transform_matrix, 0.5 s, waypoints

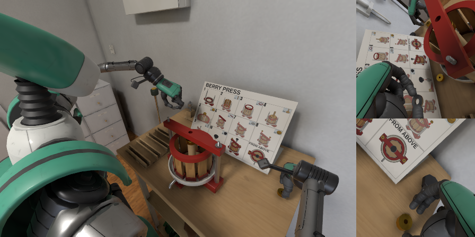R 584 -406 46, 0 0 -100, 94 35 0, 39, tips 15 20 124, 24 74 125, 6 74 125, -10 40 66, -21 39 60. L 499 57 223, 19 5 -98, -35 94 -2, 7, tips 18 -31 107, 18 -61 108, 6 -45 63, -10 -42 56, -22 -42 51. Base. Camera 129 -460 580, 50 68 -54, 76 -64 -10
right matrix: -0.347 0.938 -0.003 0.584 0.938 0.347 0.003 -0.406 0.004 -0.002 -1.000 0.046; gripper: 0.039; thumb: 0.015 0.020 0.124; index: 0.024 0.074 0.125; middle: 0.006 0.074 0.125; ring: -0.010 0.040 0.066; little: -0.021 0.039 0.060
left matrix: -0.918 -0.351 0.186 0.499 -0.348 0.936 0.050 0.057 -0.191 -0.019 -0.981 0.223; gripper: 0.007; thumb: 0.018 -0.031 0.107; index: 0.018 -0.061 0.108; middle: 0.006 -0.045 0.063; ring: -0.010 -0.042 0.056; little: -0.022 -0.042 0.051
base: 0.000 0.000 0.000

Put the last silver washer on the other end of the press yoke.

right matrix: -0.347 0.938 -0.002 0.584 0.938 0.347 0.003 -0.406 0.003 -0.001 -1.000 0.047; middle: 0.006 0.075 0.125; ring: -0.010 0.040 0.065
left matrix: -0.921 -0.345 0.181 0.432 -0.342 0.938 0.047 0.012 -0.186 -0.019 -0.982 0.248; gripper: 0.000; thumb: 0.017 -0.036 0.104; index: 0.019 -0.055 0.105; ring: -0.010 -0.043 0.056
